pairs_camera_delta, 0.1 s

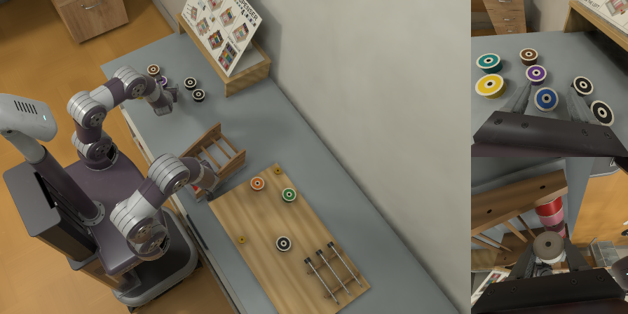R -161 44 1540, -31 -14 94, -82 55 -18, 55. L -297 -304 1777, -6 -48 87, 100 -3 5, 69. Base. Camera 1548, 2 -43 -90

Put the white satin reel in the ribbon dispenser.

R: position x=-5 y=+2 z=+3 rotation rx=-1.6 ry=-0.3 rz=-5.5 grip=-9 | L: position x=+0 y=+0 z=+0 | base forward=+0 left=+0 turn_left=+0.0
